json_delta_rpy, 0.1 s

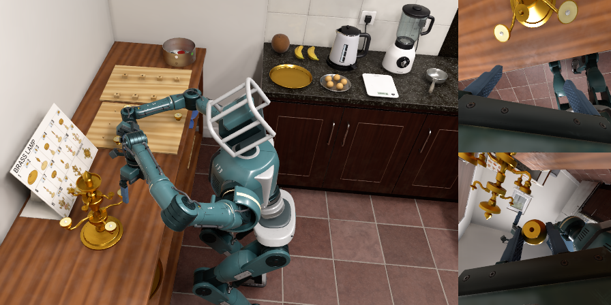R 494 -95 199, -30 95 -6, -70 -26 -67, 41. L 394 192 277, 4 12 -99, -47 -87 -13, 110. Base. Camera 47 1168 1407, 3 -73 -68, -100 -8 4

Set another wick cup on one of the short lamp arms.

{"right": {"grip": 0.28}, "left": {"position": {"x": 3.9, "y": -11.4, "z": 5.1}, "rotation": {"roll": 2.5, "pitch": -1.0, "yaw": -10.6}}}
